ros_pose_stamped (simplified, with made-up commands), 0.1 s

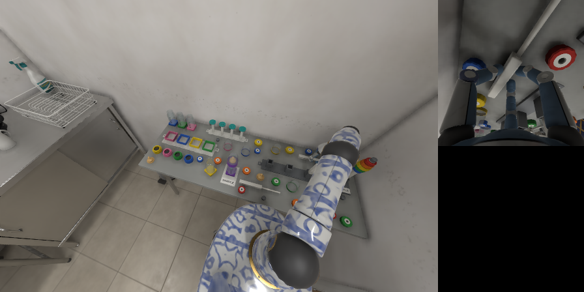R 635 -236 823, -1 10 -99, -100 2 1, 24, tips 0 -24 147, 14 9 147, -17 10 146. Base. Camera 10 174 1592, 56 19 -80, 32 -95 0
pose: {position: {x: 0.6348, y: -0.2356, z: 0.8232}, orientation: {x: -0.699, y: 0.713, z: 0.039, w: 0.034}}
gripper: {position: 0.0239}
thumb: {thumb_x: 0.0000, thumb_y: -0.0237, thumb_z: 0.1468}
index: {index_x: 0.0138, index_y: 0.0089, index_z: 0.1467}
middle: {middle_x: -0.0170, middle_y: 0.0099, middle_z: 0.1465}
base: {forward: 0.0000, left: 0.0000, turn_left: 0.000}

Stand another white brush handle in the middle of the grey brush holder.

pose: {position: {x: 0.6349, y: -0.2357, z: 0.8241}, orientation: {x: -0.699, y: 0.713, z: 0.039, w: 0.034}}
gripper: {position: 0.0054}
thumb: {thumb_x: 0.0000, thumb_y: -0.0163, thumb_z: 0.1441}
index: {index_x: 0.0089, index_y: 0.0050, index_z: 0.1435}
middle: {middle_x: -0.0109, middle_y: 0.0064, middle_z: 0.1439}
